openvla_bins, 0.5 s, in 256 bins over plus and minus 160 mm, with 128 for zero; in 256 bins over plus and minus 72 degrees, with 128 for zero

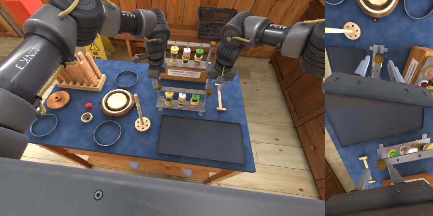R 243 -100 723, 0 53 85, -99 -10 6, 50. L -27 -130 743, 0 53 85, 23 -82 52, 50. Base. Head 7 58. Camera 755, 0 -53 -85

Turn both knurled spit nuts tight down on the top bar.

181 134 89 128 128 128 116 69 122 96 128 128 128 117 128 128 128 128 128
